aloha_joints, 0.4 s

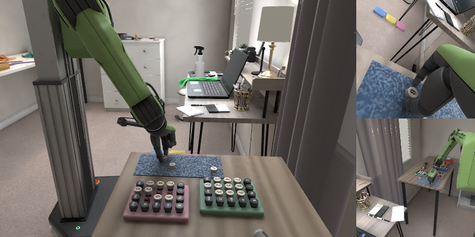R joints -61 104 91 33 41, 342 -425 20, 10 -3 -99, 34 94 1, 15, tips 15 25 124, 15 68 126, 6 43 74, -10 40 66. Torso joints 662. Base. Camera 336 -1141 434, 7 93 -37, 100 -7 1
[-1.058, 1.813, 1.589, 0.576, 0.710, 0.16, 0.015, 0.025, 0.124, 0.015, 0.068, 0.126, 0.006, 0.043, 0.074, -0.010, 0.040, 0.066, 0.662, 0.000, 0.000, 0.000]

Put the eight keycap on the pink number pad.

[-1.055, 1.801, 1.599, 0.553, 0.692, 0.04, 0.015, 0.033, 0.124, 0.015, 0.060, 0.126, 0.006, 0.044, 0.074, -0.010, 0.040, 0.066, 0.663, 0.000, 0.000, 0.000]
